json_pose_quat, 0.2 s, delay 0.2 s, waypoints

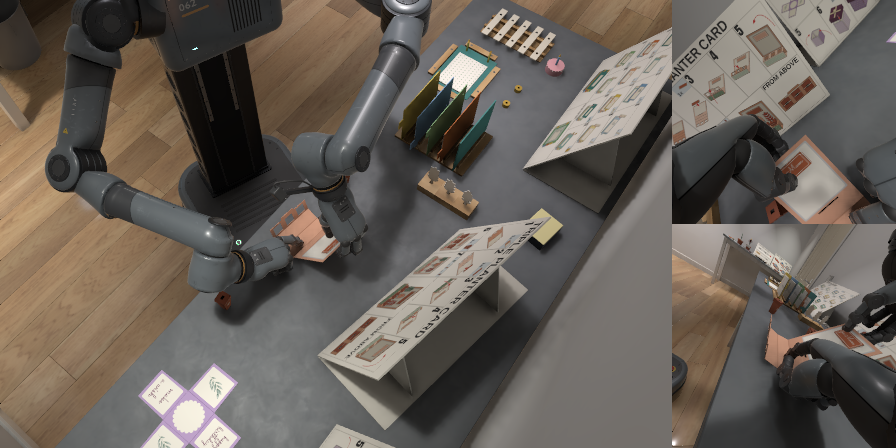R 541 -131 -4, -6 19 -98, 4 98 19, 0, tips 35 77 95, 30 110 120, 6 40 64, -13 38 60. L 611 -25 112, -17 -2 -98, -97 -16 18, 20, tips 17 -28 124, 25 -65 125, 6 -65 125, -13 -40 67. Camera 1075 -305 1195, -40 24 -88, 52 85 0
{"right": {"position": [0.541, -0.131, -0.004], "rotation": [0.030, -0.015, -0.995, -0.093], "gripper": 0.000, "thumb": [0.035, 0.077, 0.095], "index": [0.030, 0.110, 0.120], "middle": [0.006, 0.040, 0.064], "ring": [-0.013, 0.038, 0.060]}, "left": {"position": [0.611, -0.025, 0.112], "rotation": [0.065, 0.758, -0.646, -0.059], "gripper": 0.020, "thumb": [0.017, -0.028, 0.124], "index": [0.025, -0.065, 0.125], "middle": [0.006, -0.065, 0.125], "ring": [-0.013, -0.040, 0.067]}}

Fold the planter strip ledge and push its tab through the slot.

{"right": {"position": [0.542, -0.135, -0.012], "rotation": [0.030, -0.017, -0.996, -0.079], "thumb": [0.036, 0.077, 0.094], "index": [0.028, 0.095, 0.124]}, "left": {"position": [0.556, -0.038, 0.142], "rotation": [0.065, 0.758, -0.647, -0.060], "index": [0.025, -0.066, 0.124], "middle": [0.006, -0.065, 0.124], "ring": [-0.013, -0.040, 0.065]}}
